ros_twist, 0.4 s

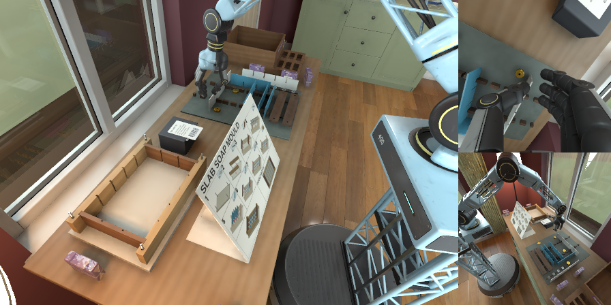R 711 -432 130, 11 3 -99, 97 21 11, 18, tips 0 -22 176, 30 19 178, 0 20 178, -30 19 178. Base. Camera 549 500 726, 4 -70 -72, -99 -12 6

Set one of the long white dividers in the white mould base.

twist: {linear: {x: -0.041, y: -0.230, z: 0.002}, angular: {x: -0.01, y: 0.00, z: -0.66}}
gripper: {position: 0.018}
thumb: {thumb_x: 0.000, thumb_y: 0.000, thumb_z: 0.000}
index: {index_x: 0.000, index_y: 0.000, index_z: 0.000}
middle: {middle_x: 0.000, middle_y: 0.000, middle_z: 0.000}
ring: {ring_x: 0.000, ring_y: 0.000, ring_z: 0.000}
cmd_vel: {linear: {x: 0.000, y: 0.000}, angular: {z: 0.000}}
